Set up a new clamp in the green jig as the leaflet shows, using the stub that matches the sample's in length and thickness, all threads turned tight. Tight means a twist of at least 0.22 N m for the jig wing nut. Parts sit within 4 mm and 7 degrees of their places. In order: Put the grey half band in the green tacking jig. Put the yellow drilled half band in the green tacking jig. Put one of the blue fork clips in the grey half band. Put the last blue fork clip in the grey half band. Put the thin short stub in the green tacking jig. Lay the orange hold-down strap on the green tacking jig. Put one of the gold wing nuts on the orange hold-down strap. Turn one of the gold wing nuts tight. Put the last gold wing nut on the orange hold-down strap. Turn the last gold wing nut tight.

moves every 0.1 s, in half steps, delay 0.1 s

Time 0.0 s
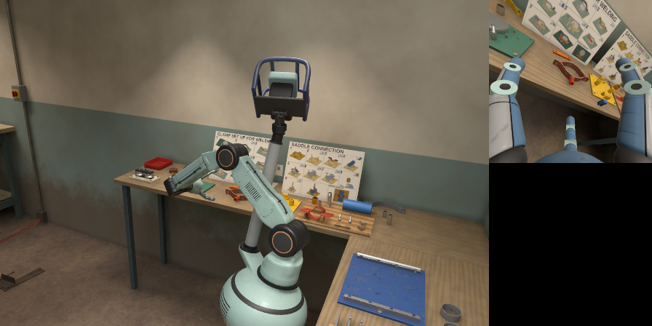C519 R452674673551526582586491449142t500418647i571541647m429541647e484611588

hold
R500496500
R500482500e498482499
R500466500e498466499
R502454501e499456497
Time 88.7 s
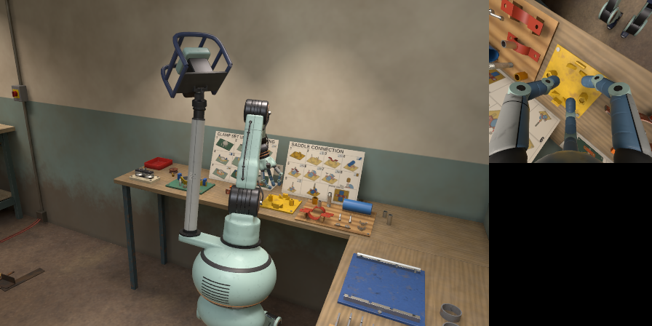C519 R538678684536591479418542539040t500472647i524514646m475514646e509573626

B499492501
B500494501
B500496500
hold
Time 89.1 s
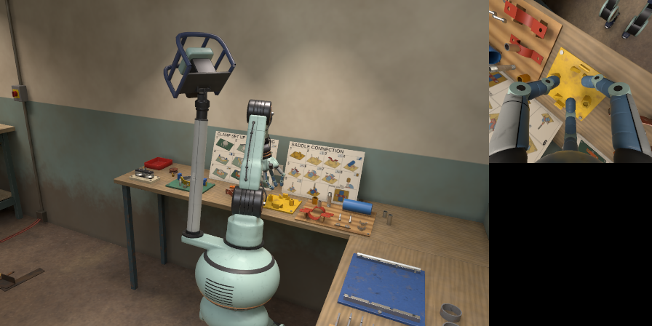C519 R541678683536591479418542539040t500472647i524514646m475514646e511573625

hold
hold
R529490494506514501500t500502499i498498499m502498499
R564482486513530502500t500506498i493496498m507496498
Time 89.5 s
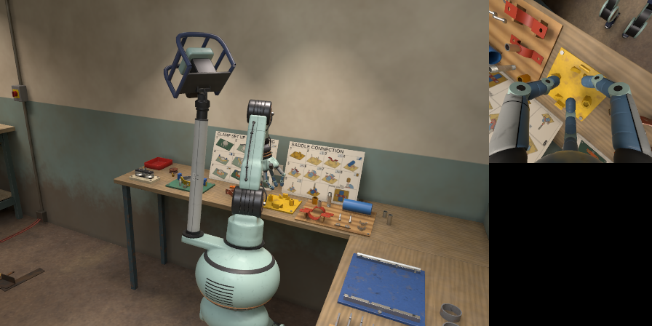C519 R543677683535591479420541543039t500473646i524514646m476514646e512573624

R593478482519544502500t500502500i498499500m502499500
R608480479523552502500t500498501i502501501m499501501
R615484478524556500500
R615490478524558500500m498501501
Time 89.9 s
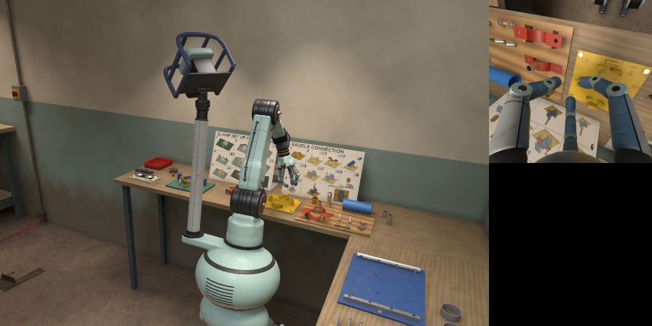C519 R565673678526595482442530576037t500473646i523513646m477513646e520572619

R615492478524556500500
R616494476525556499500
R616496476526556497500
R616496476526554497500
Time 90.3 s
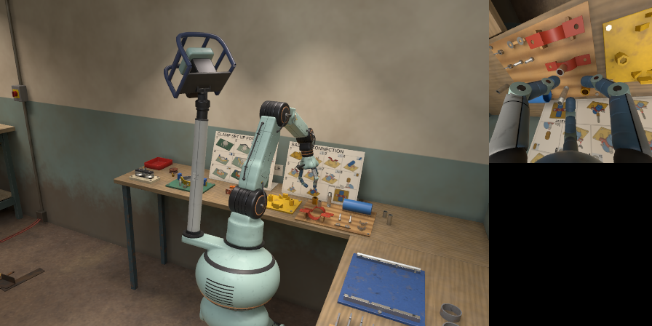C519 R590672673520598491480513597038t500473647i524514646m477514647e529574618

R616498476526552497500
R614500475524550496500
R612502474525548494500
R614504475527548495500
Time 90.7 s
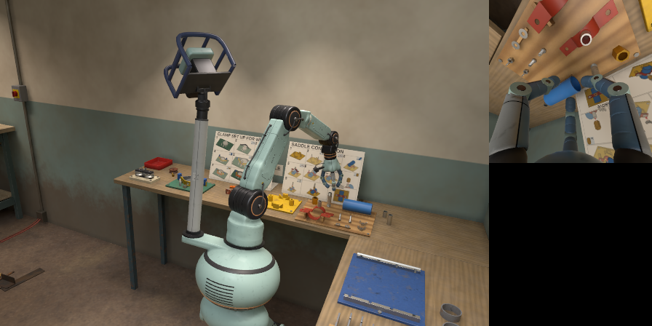C519 R616672668520598502519494598038t500473647i524514646m477514647e540578617

R616506476527548495500
R613510477525544494500
R611514476528542493500
R611520476528542493500
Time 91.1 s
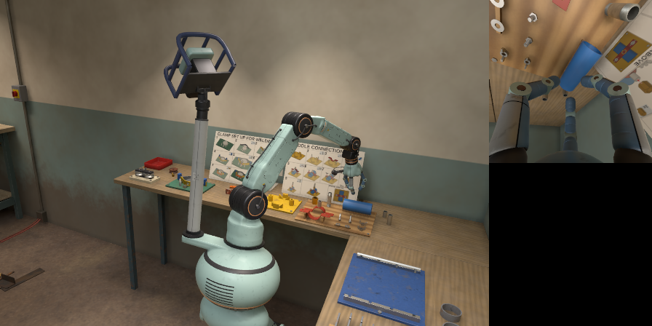C519 R641674663526596514551474582039t500473647i524514646m477514647e553585615

R609528477525540494500
R605538479524536496500
R588546482519528498500
R571552485516524499500
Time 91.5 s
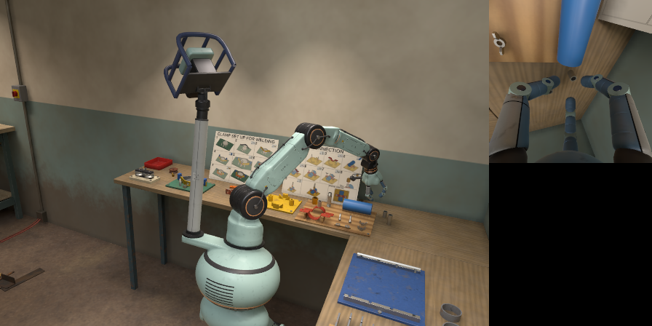C519 R664681658532592522570461560039t500473647i524514646m477514647e567597613

R548546492512516499500
R527534495505508498500
R511518501
hold
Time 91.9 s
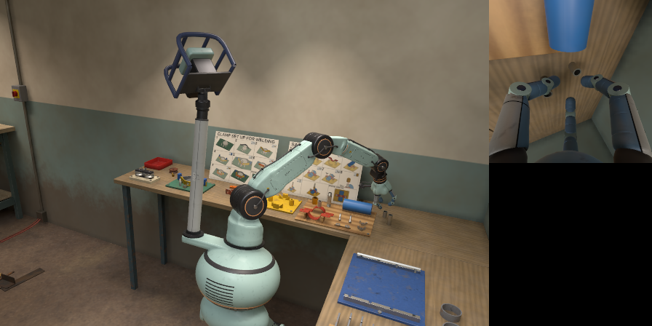C519 R671689656535591524575458552039t500473647i524514646m477514647e573604613

R499500502500500500500
hold
hold
R504522511
R510544520503500499500
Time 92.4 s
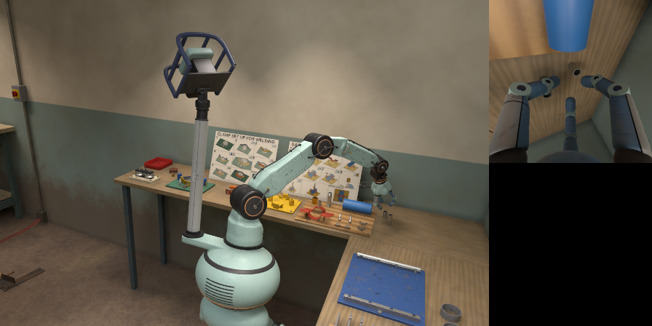C519 R671689657535591524575458552039t500473647i524514646m477514647e573606613

R516558523
R517554519
R514542513
R511532510
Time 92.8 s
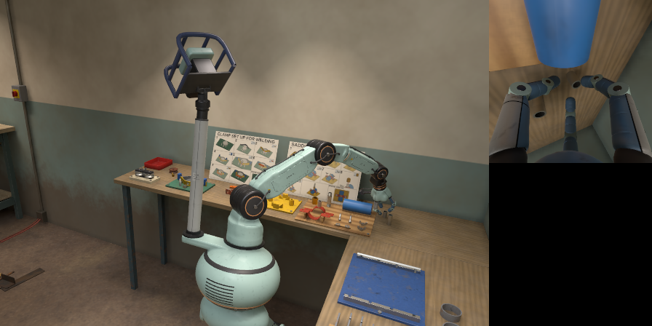C519 R675701661535591524575458551039t500473647i524514646m477514647e578615616

R508522506
R506516505
R504508502
R500506500
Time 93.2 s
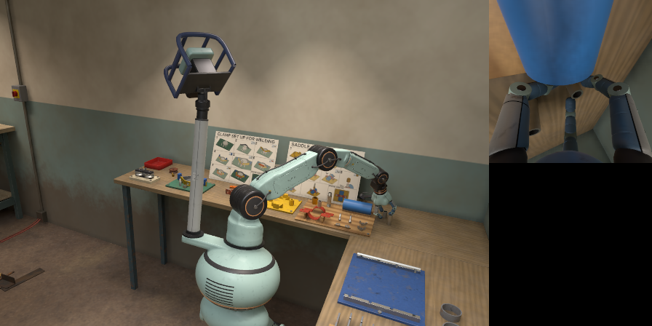C519 R676705662535590525574457551038t500474646i524514646m477514647e579619616

hold
hold
Rt500509501i491495500m509495500
Rt500502500i496498499m504497499
Rt500507498i489494496m511494496
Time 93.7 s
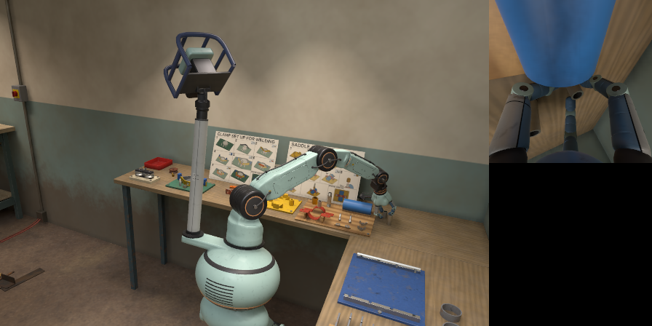C519 R676705662535590525574457551027t500480646i519511647m481511647e579619616

Rt500512495i484491492m516490492
Rt500513495i484491492m516491492
hold
Rt500505498m515495493
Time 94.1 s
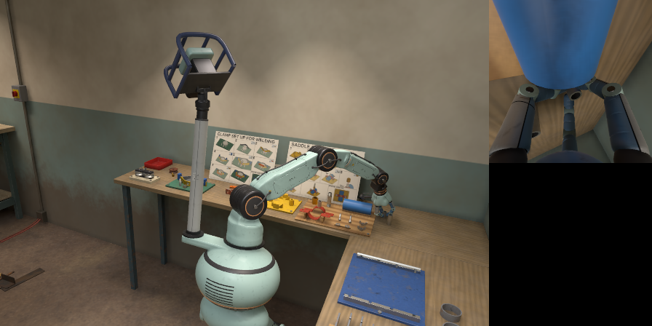C519 R676705662535590525574457551015t500487643i516507644m484506645e579619616

hold
R500496500
R500488500
R502478501
R500468500
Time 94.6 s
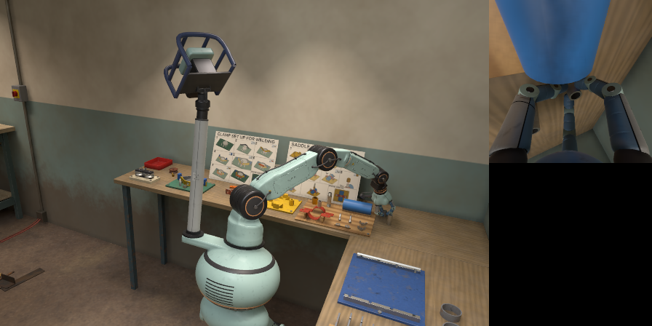C519 R676703663535590525574457551016t500487644i516506644m484506645e579618616

R500452500
R500432500m515496493
R500426500i485496493
R500438500
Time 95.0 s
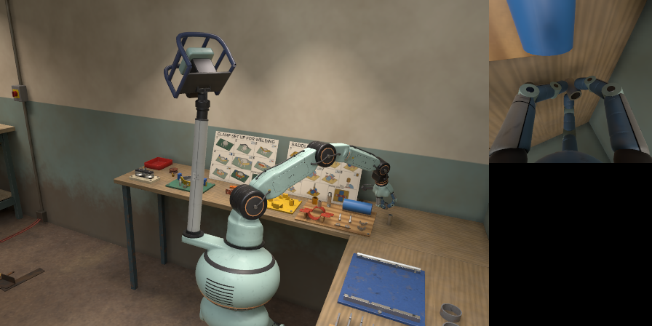C519 R676690662535590525574457551016t500487644i516506644m484506645e576613615

R500456500
R500480500
hold
hold
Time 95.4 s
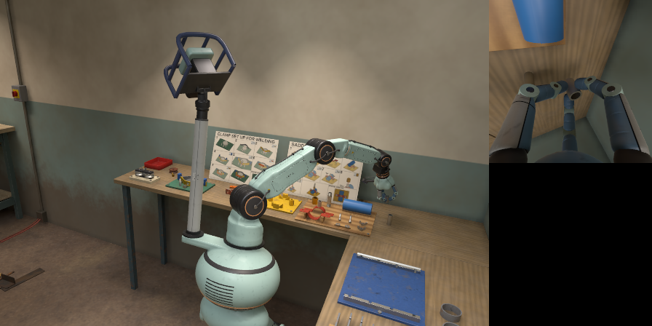C519 R676684662535590525574457551015t500487644i516507644m484506645e576611615

hold
R500470500
R500442500
R500432500
R500436500
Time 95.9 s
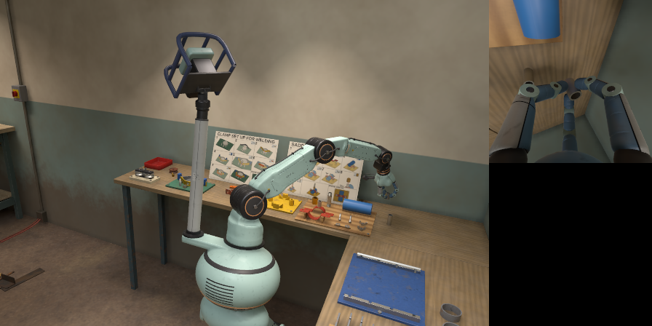C519 R676676662535590525575457551015t500487644i516507644m484506645e575609614

R500460500
R500486500
hold
Ri485497493m516497493
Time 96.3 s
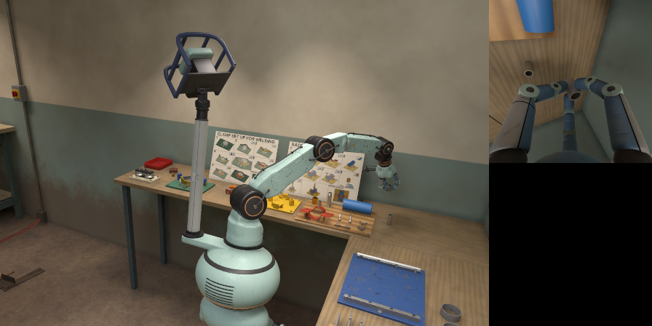C519 R676669662535590525574457551015t500487644i516507644m484506645e574608613

hold
B500501500
B499504500
B498508500
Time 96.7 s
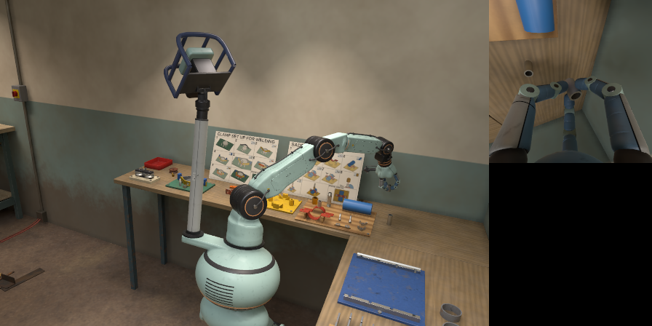C519 R676669663535590525575457551015t500487644i516507644m484507645e574608614

Ri484496493 B497511500
R497498501 B497514500
B496517500
B495520500
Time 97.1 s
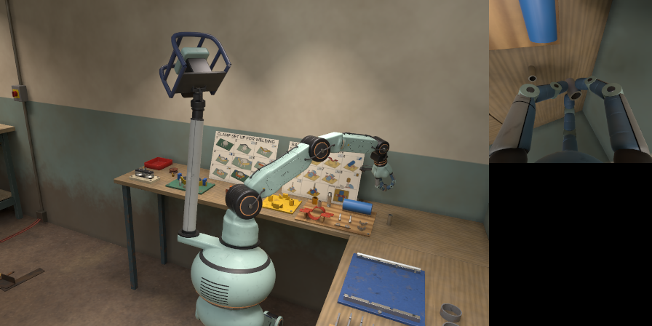C519 R670669664535590525575457551015t500487643i516507645m484507645e568608615

B495523500
B494525500
B493527500
B493529500
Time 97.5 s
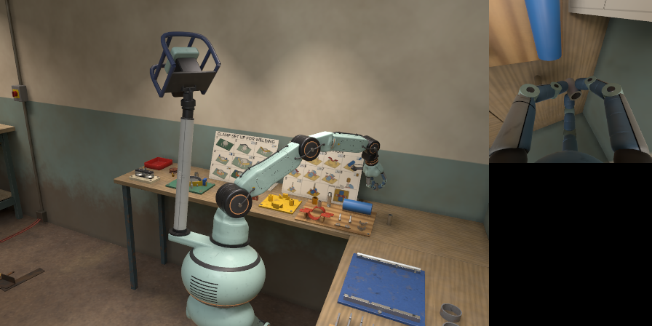C519 R659669666535590525574457551015t500487643i516507645m484507645e557608617

Rt500504498 B493532501
Ri484497493 B492533501
B492535500
Rm517496492 B492536500
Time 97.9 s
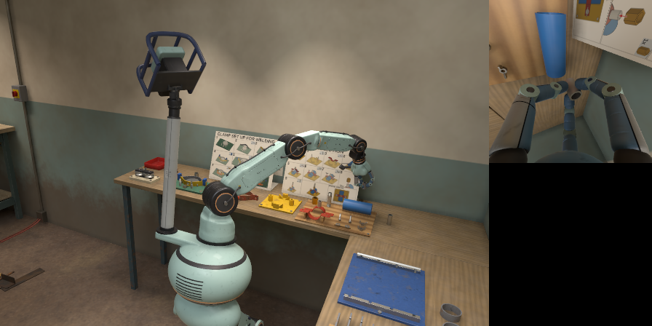C519 R644669670535590525574457551015t500488643i516508645m484507645e542608621

B491537500
B491538500
Rm517497492 B491539500
B491538500
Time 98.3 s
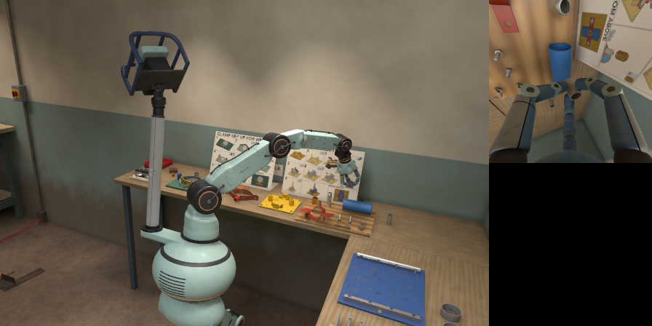C519 R627669673535590525574457551015t500488643i516508645m484507645e526608624

B490539500
B490539500
Ri483496492 B491538501
B492537501
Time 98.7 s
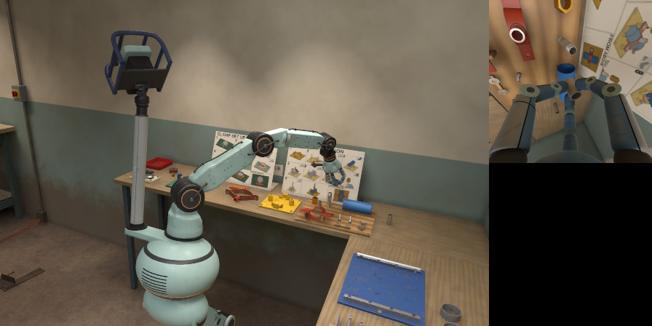C519 R610669677535590525574457551015t500488643i516508645m484507645e508608628

Rt500503498 B492537500
B491535500
B492533500
B492532500
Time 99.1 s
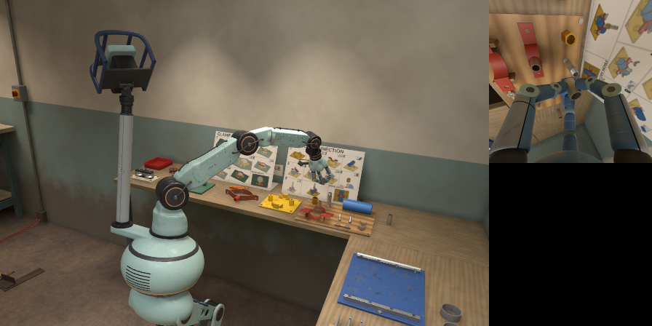C519 R594669680535590525574457551015t500488643i516508645m484507645e493608631

Rt500503499 B493531500
B493528500
B494526500
B495523500
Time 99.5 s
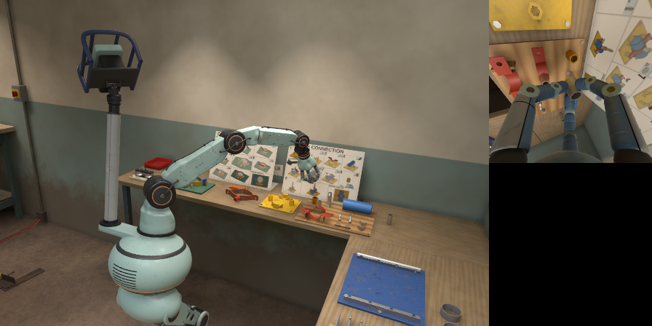C519 R582669683535590525574457551015t500488643i516508645m484507645e480608634

B495520500
B496518500
Rt500502499 B496515500
Rm518496492 B497511500
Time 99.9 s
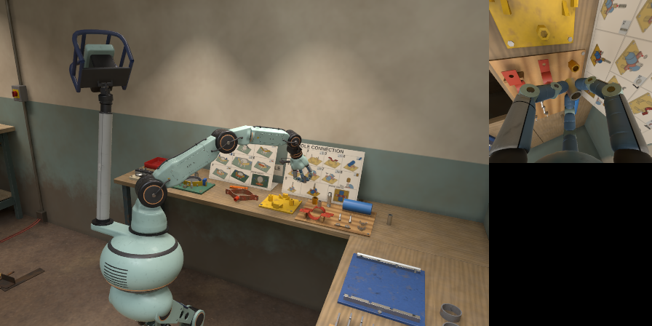C519 R573669685535590525574457551015t500488643i516508645m484507645e472608636

B498508500
B499506500
Ri482496492
hold
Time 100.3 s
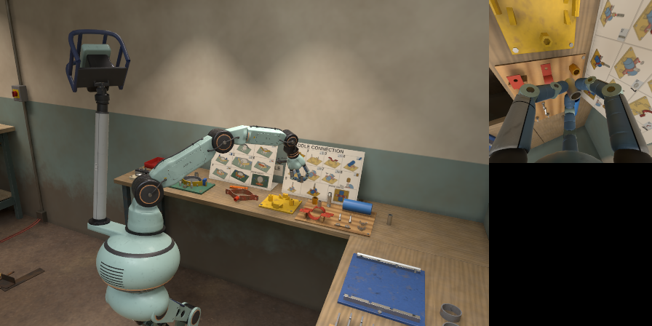C519 R571669686535590525574457551015t500488643i516508645m484507645e469608636

hold
Rm518497491
hold
hold
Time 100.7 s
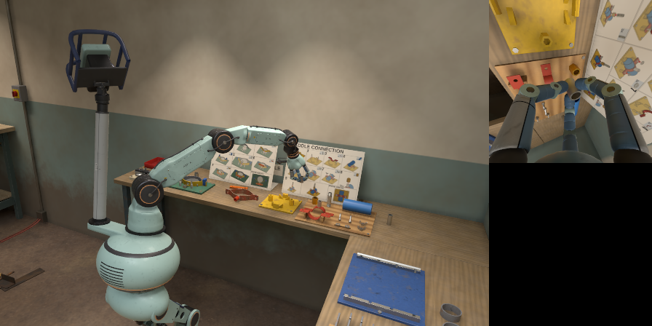C519 R571669685535590525574457551015t500488643i516508645m484507645e470608636

hold
R471492510496484505500t500502499
R437482521490468511500
R410478530484452515500
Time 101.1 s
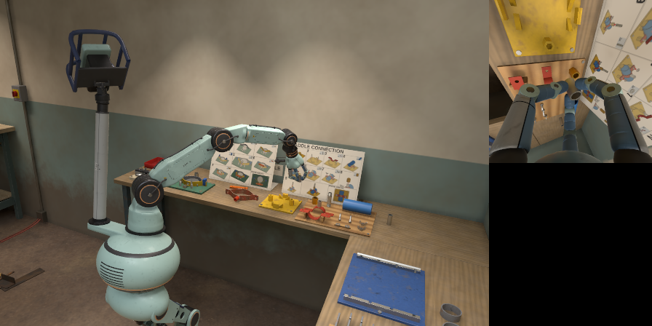C519 R564667688529592525569462561015t500487643i516508645m484507645e467605637

R394482536481438517500
R388486539476430517500
R387490541471428515500i482497491
R384492544468424511500
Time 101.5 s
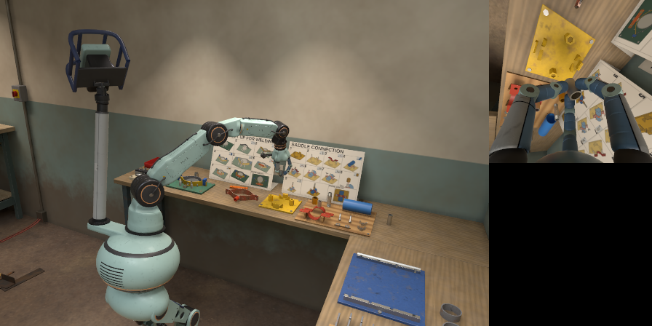C519 R540664696507598517533482593015t500487643i516508645m485507645e460600642

R384494542465424508500t500501499
R381494540463422502500i483497492
R380496542464420496500
R378496541464420492500
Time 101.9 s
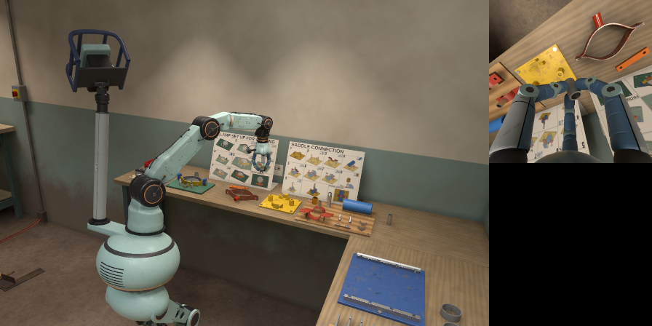C519 R515663704503600493476508597016t500487643i516508645m485507645e448595651

R378498541467420486500i482497492
R381500540471420482500
R377500539473418478500t500501500
R378502537477420474500
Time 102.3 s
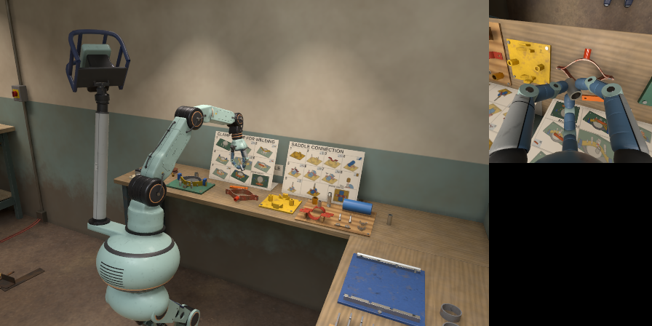C519 R489663713527594478428534561016t500487643i516508645m485507645e428584654

R378504537482420469500i482496491
R377506534487420467500
R382510532494422466500
R385514531499422466500
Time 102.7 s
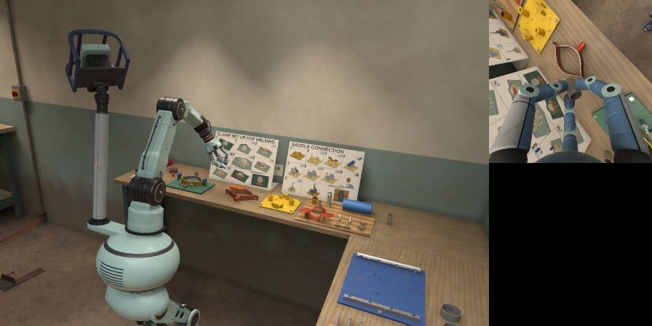C519 R463664721559581496419559507016t500487644i516508645m485507645e410575648

R390516530502426468500
R398520527505430471500
R410524526509436476500
R423526521512444479500
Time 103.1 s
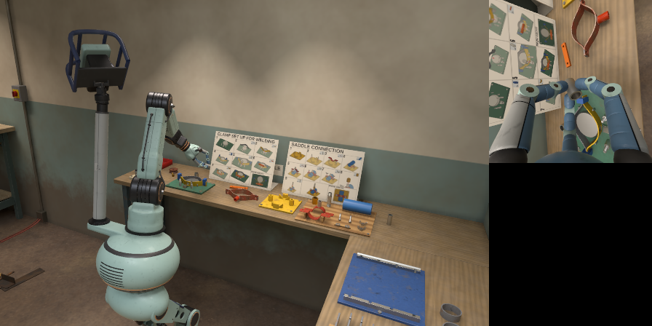C519 R441668729568565533441576471016t500487644i516508645m485507645e402570643

R431528520511450481500
R438530519511456485500
R442536519513456486500
R448542517514458489500
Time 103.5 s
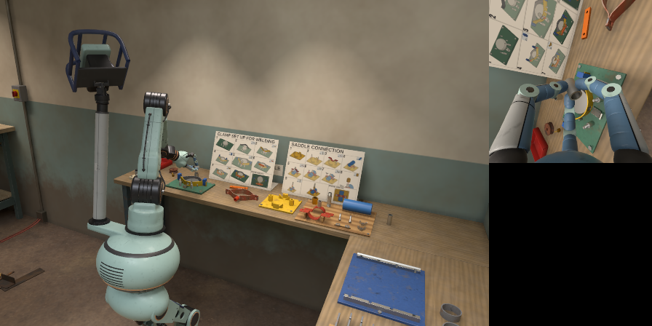C519 R426675734559553561464585461016t500487644i516508645m485507645e399571645

R448548517513460491500
R455554516513466491500
R464554514512472493500
R475544510510480498500
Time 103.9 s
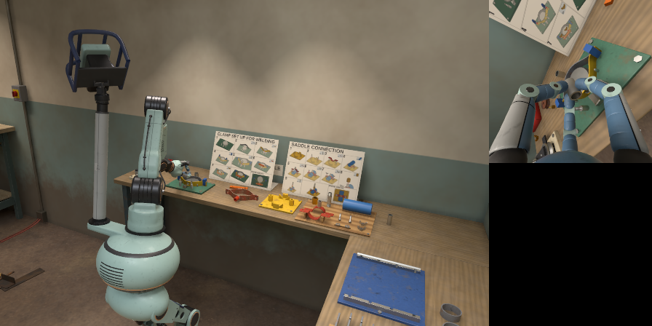C519 R415686737543544579480590461016t500487644i516508645m485507645e397578656

R484532506507486499500
R492516503
hold
R502500501
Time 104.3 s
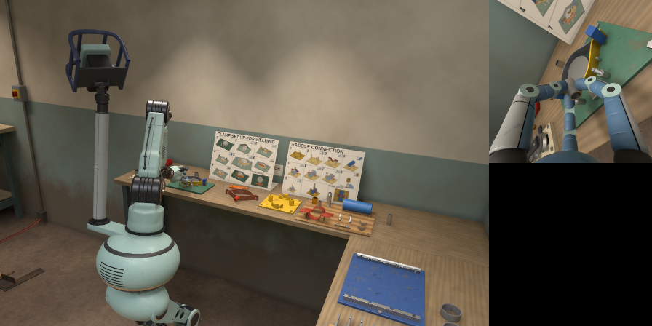C519 R412690738538541583483591463016t500487644i516508645m485507645e397582660

hold
hold
hold
R504522502
R505542503501500498500
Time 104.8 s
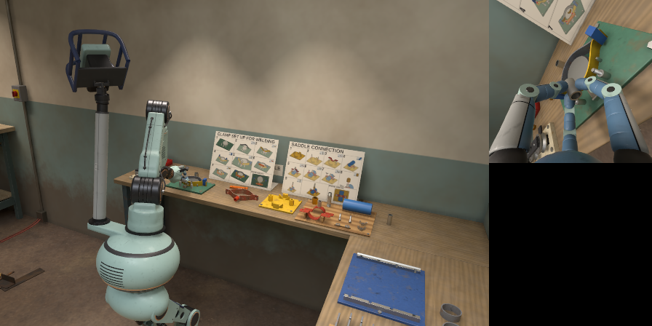C519 R412690738538541583483591463016t500487644i516508645m485507645e397583662

R505538504
R503526504
R502520501
R500518500
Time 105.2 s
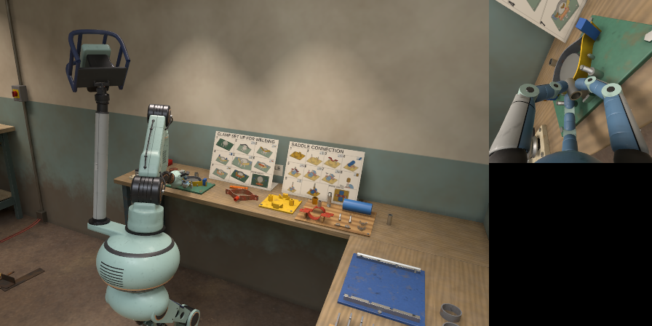C519 R413698739539540583483591463016t500487644i516508645m485507645e397589668

R501518503
R502518501
R500512500m519497490
Rt500501500m518498491
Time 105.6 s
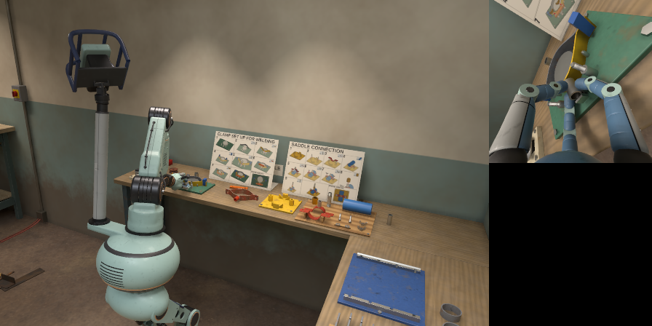C519 R414702739539540583483592463016t500487644i516507645m484506645e397592670

hold
hold
Rt500501500i487496494m514499494
Rt500500499i495499498m505500498
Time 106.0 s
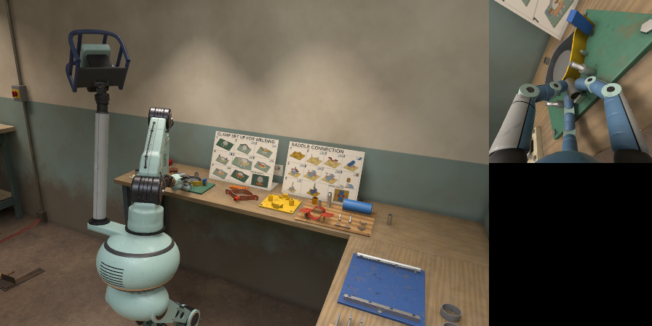C519 R414702739539540583483591463016t500487644i516507645m485506645e397592671

Rt500499500i501501500m499500500
Rt500497500i503502500m498502500
Rt500495501i504503500m496502500
Rt500492502i505504501m495505501
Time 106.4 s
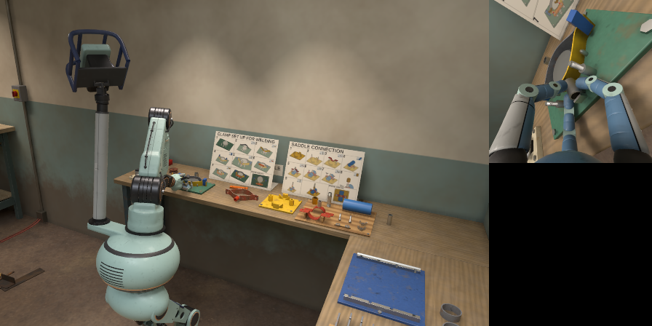C519 R413702739539540583483591463021t500485644i518509645m482507645e397592671

Rt500492502i503503501m496505501
Ri502502501
R501500498t500496501
R497492492m499502501
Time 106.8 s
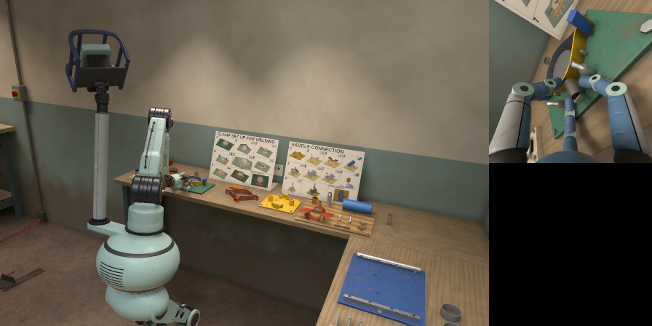C519 R413702739539540583483591463033t500476646i522512646m478511646e397592670

R494480486i500501500
R493460483503502499500
R499442484503504499500
R526428492503516495500
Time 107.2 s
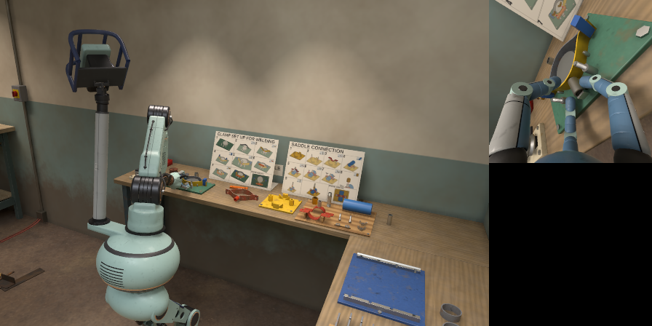C519 R412696736540539583483592464035t500475646i522512646m477513647e396585664

R557422505503530488500
R582440515501544485500
R596464522496556485500
R601480524491564491500
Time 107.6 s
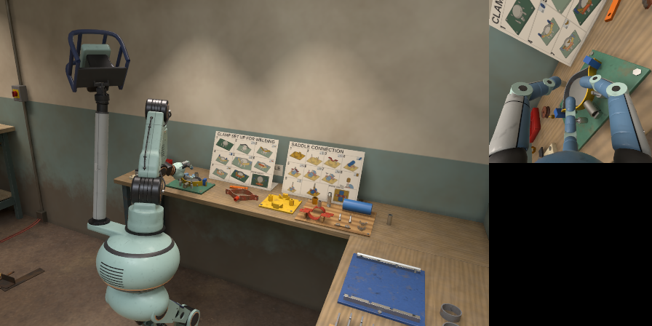C519 R427681737562534570483594469035t500475646i522512646m477513647e397581660

R600490523489566499500
R596494522491564509500
R590498521492560516500
R588500520496558522500
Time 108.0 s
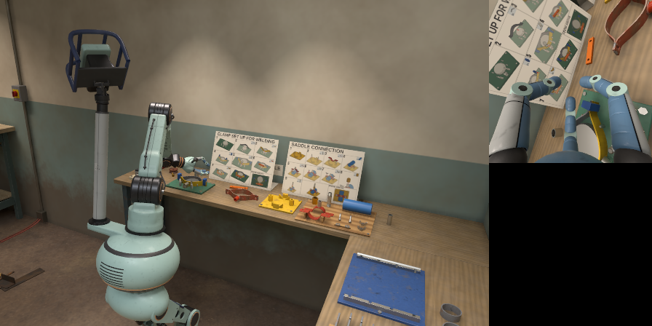C519 R449679741586540532467591475035t500475646i522513646m477513647e401588667

R588500520500554529500
R586502519503548535500
R585508516506542538500
R588514516510536540500
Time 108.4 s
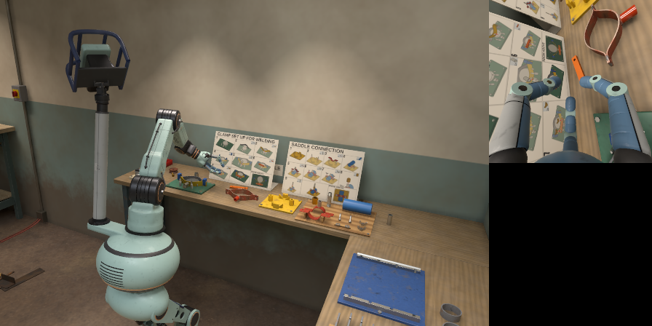C519 R468680744580560498440579493035t500475646i522513646m477513647e411597673

R590520516512532544500
R583532516513526542500
R572542512514518536500
R552542507509510527500
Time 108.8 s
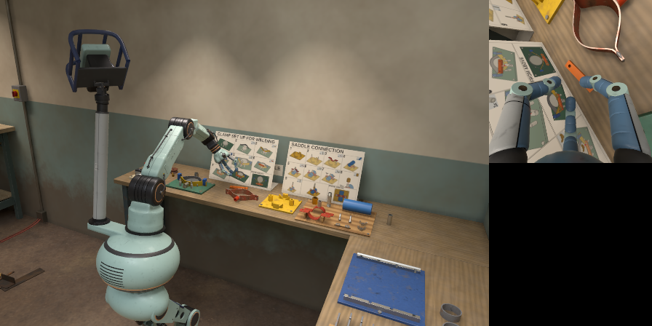C519 R486687747555582488419557515035t500475646i522513646m477513647e426610677

R529532505506506516500
R512518503
R504508500
hold
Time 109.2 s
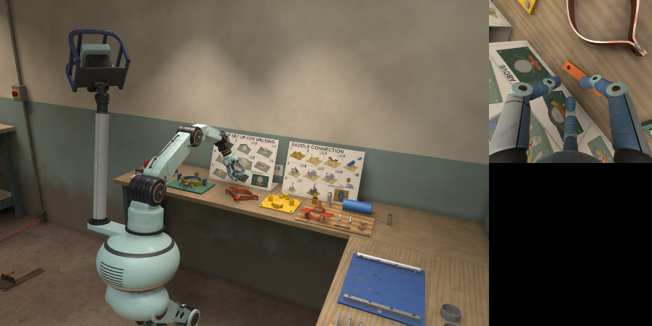C519 R491693748546588489414547520035t500475646i522513646m477513647e430615678

hold
R501524494t500497500i503502500m498501500
R503548488501500503500
R505550489
